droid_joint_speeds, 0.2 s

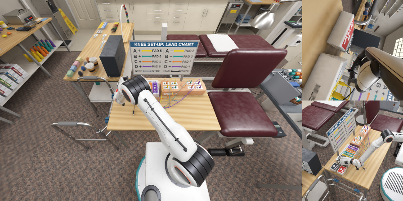R joints -41 62 84 72 -61 -89, 775 343 96, 72 -61 -33, 65 76 2, 0, tips 24 53 155, 26 79 158, 9 64 88, -14 62 78, -32 60 71. Torso joints 562. Base. Head 0 54. Camera 15 159 858, 58 0 -81, 0 -100 0

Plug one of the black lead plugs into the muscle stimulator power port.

[0.00, 0.06, -0.04, -0.01, -0.01, 0.03, 1.00, 0.000, 0.000, 0.000, 0.000, 0.000, 0.000, 0.000, 0.000, 0.000, 0.000, 0.000, 0.000, 0.000, 0.000, 0.000, 0.000, 0.000, 0.000, 0.00, 0.00, 0.00]
